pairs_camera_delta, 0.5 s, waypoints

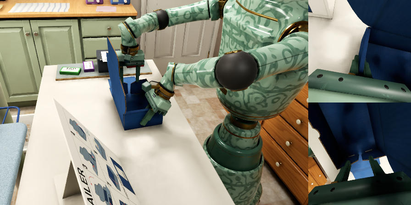R -102 -97 1051, -6 82 57, -97 9 -22, 54. L -40 66 915, -55 77 33, -32 -55 77, 8. Base. Camera 606, 6 -82 -57

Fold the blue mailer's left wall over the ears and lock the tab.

R: position x=+0 y=+6 z=+5 rotation rx=+0.3 ry=+0.5 rz=-0.6 grip=+1 | L: position x=-1 y=+10 z=+3 rotation rx=+0.1 ry=-0.3 rz=+0.0 grip=-1 | base forward=+0 left=+0 turn_left=+0.0
